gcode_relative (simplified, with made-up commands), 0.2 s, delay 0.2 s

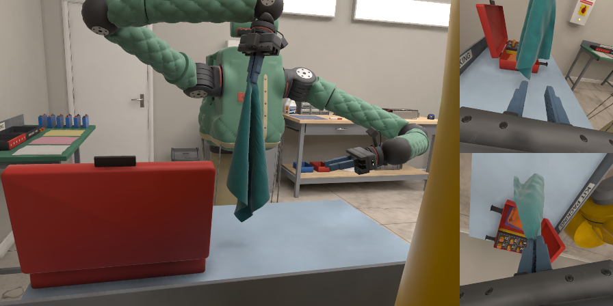R 686 -172 493, 19 -22 -96, 79 61 2, 3. L 695 92 240, -15 -96 -24, -99 16 0, 30. Base. Camera 1623 -450 504, -95 23 -22, 22 97 4

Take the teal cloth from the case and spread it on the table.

T1 G91 G1 X3.4 Y-2.5 Z-0.5 A0.4 B-0.1 C-8.3 S0.2
